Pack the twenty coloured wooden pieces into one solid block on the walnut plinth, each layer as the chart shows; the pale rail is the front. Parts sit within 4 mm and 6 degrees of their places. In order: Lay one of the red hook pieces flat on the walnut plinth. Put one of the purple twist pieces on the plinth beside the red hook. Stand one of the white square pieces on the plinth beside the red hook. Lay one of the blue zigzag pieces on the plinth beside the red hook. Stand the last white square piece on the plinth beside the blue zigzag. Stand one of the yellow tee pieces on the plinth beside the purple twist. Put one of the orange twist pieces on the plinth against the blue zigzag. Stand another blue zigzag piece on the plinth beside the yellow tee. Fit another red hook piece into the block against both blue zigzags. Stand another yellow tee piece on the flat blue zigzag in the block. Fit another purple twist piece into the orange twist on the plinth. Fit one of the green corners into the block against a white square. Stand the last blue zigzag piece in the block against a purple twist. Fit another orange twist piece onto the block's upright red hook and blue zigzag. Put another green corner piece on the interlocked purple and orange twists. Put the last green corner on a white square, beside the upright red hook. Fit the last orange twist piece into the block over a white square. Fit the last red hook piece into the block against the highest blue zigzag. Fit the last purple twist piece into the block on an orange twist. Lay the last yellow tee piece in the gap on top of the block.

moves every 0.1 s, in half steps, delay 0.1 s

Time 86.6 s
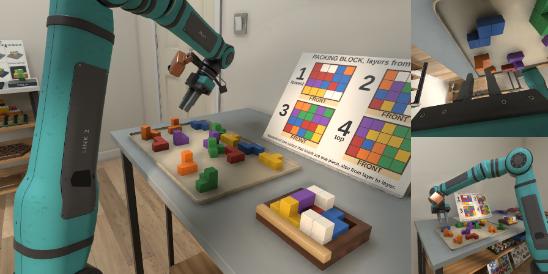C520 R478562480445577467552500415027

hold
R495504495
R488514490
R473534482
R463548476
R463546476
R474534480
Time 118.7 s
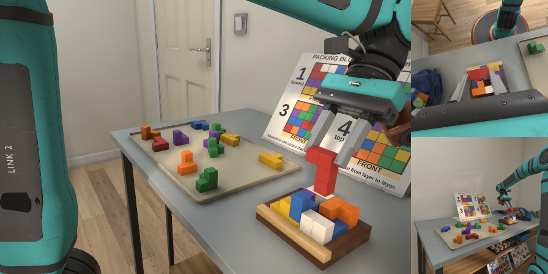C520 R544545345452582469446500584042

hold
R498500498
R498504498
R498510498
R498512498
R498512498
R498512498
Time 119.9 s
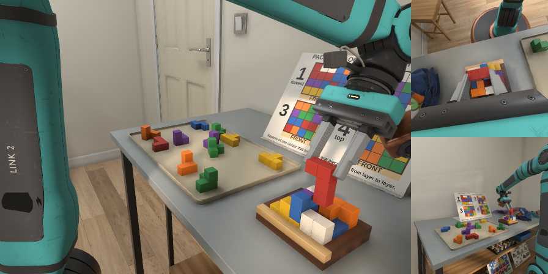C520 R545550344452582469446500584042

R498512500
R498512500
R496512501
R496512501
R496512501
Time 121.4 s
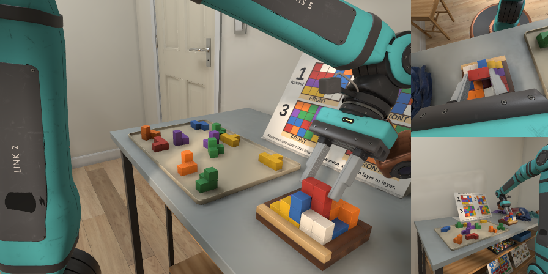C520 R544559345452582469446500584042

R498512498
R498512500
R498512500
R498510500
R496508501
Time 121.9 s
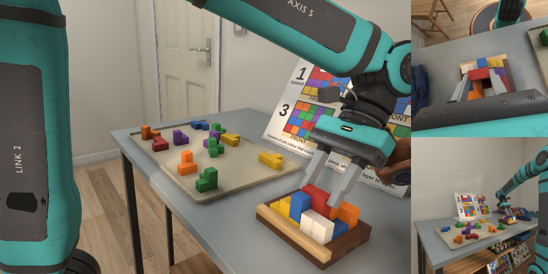C520 R544562345452582469446500584042

R496506501
hold
hold
R498498498
hold
hold
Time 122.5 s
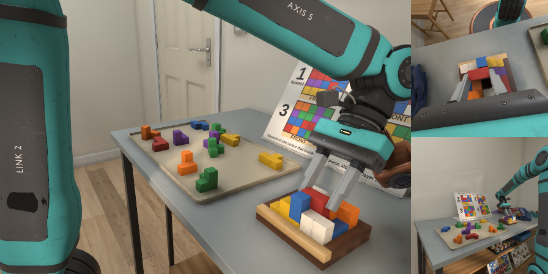C520 R544564345452582469446500584042

R498498500500500500510
R498498500500500500507
hold
hold
hold
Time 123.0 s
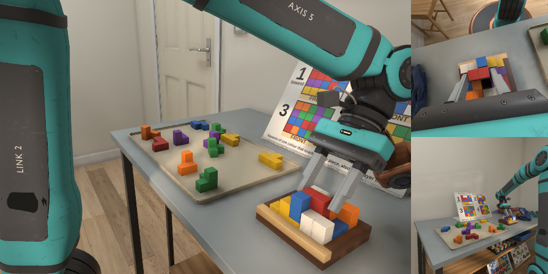C520 R544564345451582469446500584049

hold
R500492502
R505484505
R516466511
R524454518500498498500
R527456524503492493500
R521472527510484486500
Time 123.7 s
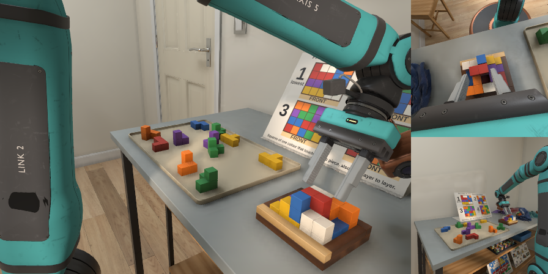C520 R547559347452582469446500584049

R514494536520470476500
R510510547531456466500
R508520557541444458500
R509522565549438457500
R508524570556436460500
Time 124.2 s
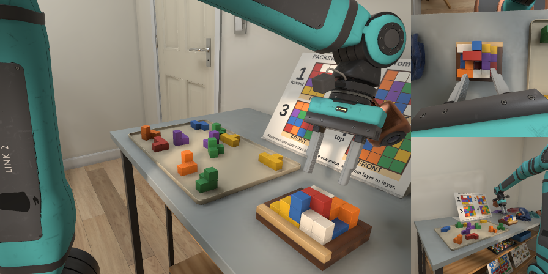C520 R551559356477594476425499566049

R507522574559434463500
R503522577563434469500
R499518577567434474500
R497518578568436484500
R495516576569436490500
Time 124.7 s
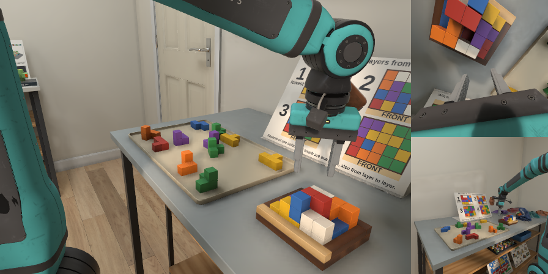C520 R552564372503599515403499523049

R491516577570436496500
R489514575571434502500
R485510574571434510500
R484510570568436516500
R484508560560442520500
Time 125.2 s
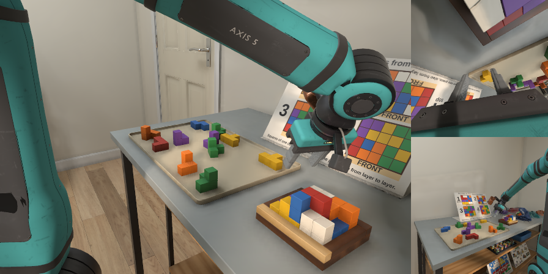C520 R550567387485580558403500476049

R484506547550452520500
R487502533535466516500
R491498520521480513500
R494498509509490506500
hold
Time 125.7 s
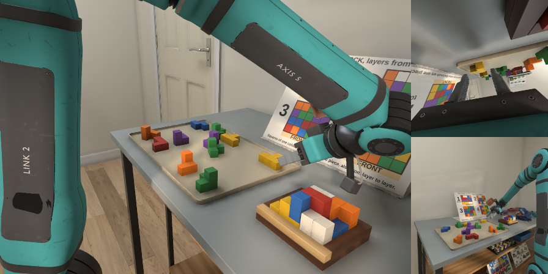C520 R548568396459558570414500450049

hold
hold
R498498500500500500479
R496500503
R490508512
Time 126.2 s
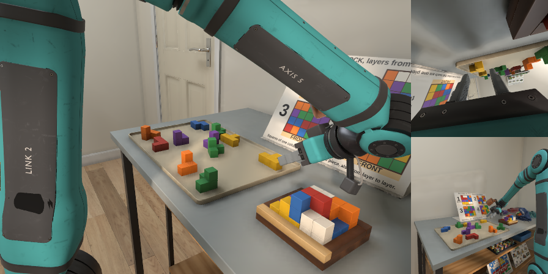C520 R548568396458558570414500449035

R484518523
R476528537
R471534544
R474528539
R481520528
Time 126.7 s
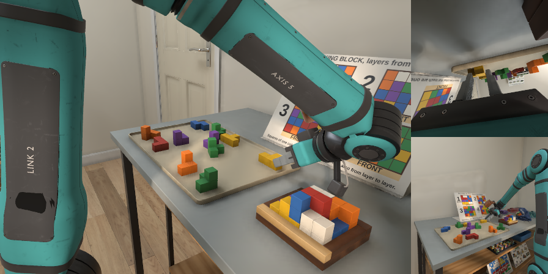C520 R544574402458558570414500448028

hold
hold
hold
hold
R498498500500500500471
hold
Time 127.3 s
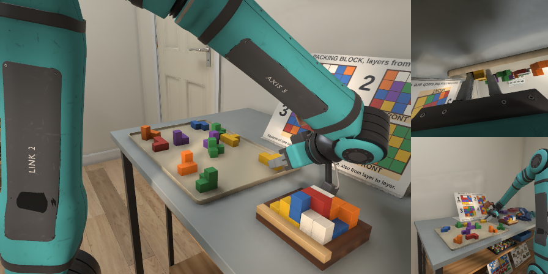C520 R543576405458558570414500449028

hold
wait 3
R498488498
R498474498
R497442494497504505500
R498416488494508509500
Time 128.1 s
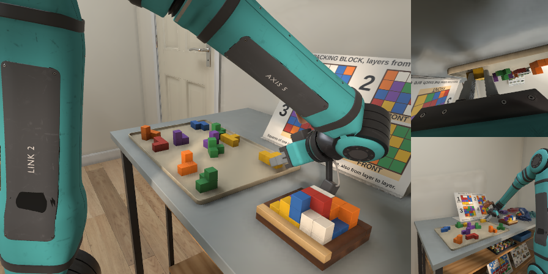C520 R543574405458558570414500449020

R500406476483520521500
R501416459473532533500
R503438447464544547500
R505458436459552554500
R504472432455556557500
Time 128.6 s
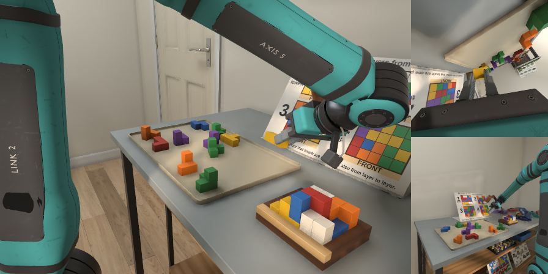C520 R543558397459560569409473469020

R504476430453558557500
R504476428453560557500
R504476428453560555500
R506476428453562555500
R504478430453562555500
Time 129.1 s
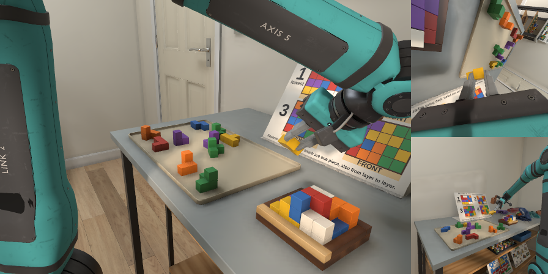C520 R545553382462566565427436522020

R504478430454564553500
R504478430454566553500
R504476428456566550500
R504476428456566550500
R504476428456568550500
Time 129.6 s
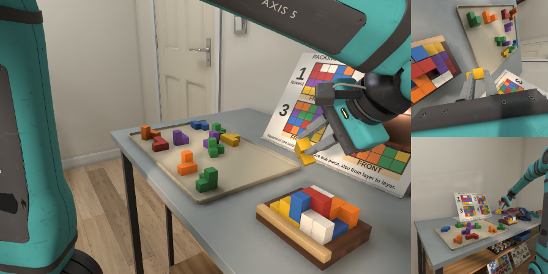C520 R546548368465571560477431568020

R504476428456568550500
R506476428456570548500
R506476428458570548500
R506478428457572546500
R504476430459572546500
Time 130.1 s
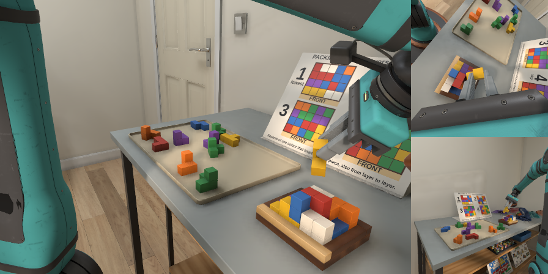C520 R548544352467577555538458582020

R504478432461570543500
R503480437464564539500
R503494449471552532500
R500508464478538522500
R499520480486522513500
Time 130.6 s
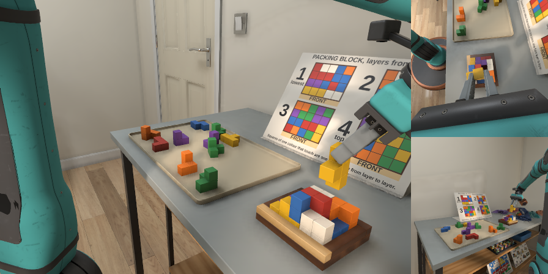C520 R549541339469581550580494560020

R498524490
hold
R498508500500500500500
R498500500
hold
